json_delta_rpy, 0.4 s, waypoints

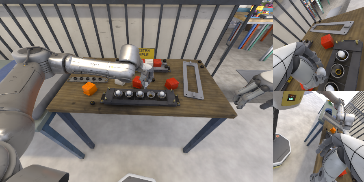R 419 -321 1112, 0 0 -100, 0 100 0, 59, tips 12 13 134, 26 88 135, 7 88 135, -11 44 71. L 612 46 978, 0 0 -100, -85 53 0, 17, tips 16 -32 134, 25 -66 135, 6 -64 134, -11 -47 60. Base. Head 11 46. Camera 134 13 1409, 68 13 -72, 18 -98 0

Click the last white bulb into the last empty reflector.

{"right": {"position": {"x": -0.2, "y": 0.2, "z": -0.6}, "thumb": {"thumb_x": -0.3, "thumb_y": -0.7, "thumb_z": -0.1}, "index": {"index_x": 0.0, "index_y": -0.3, "index_z": 0.0}, "middle": {"middle_x": 0.0, "middle_y": 0.1, "middle_z": 0.0}, "ring": {"ring_x": -0.5, "ring_y": -0.4, "ring_z": 0.2}}, "left": {"position": {"x": -9.7, "y": -36.1, "z": -40.7}, "rotation": {"roll": -0.2, "pitch": 0.0, "yaw": -0.1}, "grip": 0.02, "thumb": {"thumb_x": 1.0, "thumb_y": -31.1, "thumb_z": -12.0}, "index": {"index_x": -2.8, "index_y": 18.3, "index_z": -7.2}, "middle": {"middle_x": -1.1, "middle_y": 13.5, "middle_z": -7.0}, "ring": {"ring_x": 0.0, "ring_y": -0.1, "ring_z": 0.0}}, "base": {"forward": 0.1, "left": -0.1, "turn_left": 0.0}}
